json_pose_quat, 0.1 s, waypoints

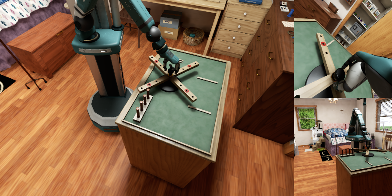R 306 525 122, 2 -1 -100, 42 91 0, 30, tips 15 15 124, 15 78 125, 6 43 74. Base. Camera 1004 405 767, -61 -2 -79, -2 100 -1
{"arm": {"position": [0.306, 0.525, 0.122], "rotation": [0.009, 0.217, 0.976, -0.001], "gripper": 0.030, "thumb": [0.015, 0.015, 0.124], "index": [0.015, 0.078, 0.125], "middle": [0.006, 0.043, 0.074]}, "base": [0.000, 0.000, 0.000]}

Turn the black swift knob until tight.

{"arm": {"position": [0.306, 0.525, 0.129], "thumb": [0.015, 0.016, 0.124], "index": [0.015, 0.079, 0.125], "middle": [0.006, 0.043, 0.073]}, "base": [0.001, 0.000, 0.000]}
